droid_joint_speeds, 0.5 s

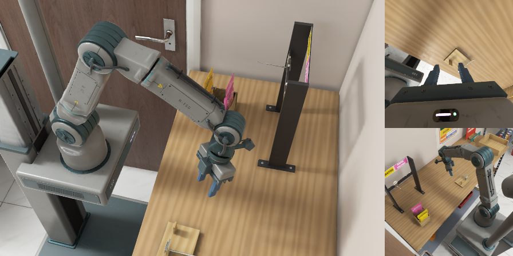R joints 7 19 0 103 -12 68 134, 491 -102 191, -18 -17 -97, 70 -72 0, 47. Torso joints 521. Base. Camera 612 -734 1256, -15 60 -78, 97 25 0

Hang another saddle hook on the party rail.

[0.26, 0.13, -0.30, -0.05, 0.23, 0.00, 0.35, 0.57, 0.000, 0.000, 0.000, 0.000]
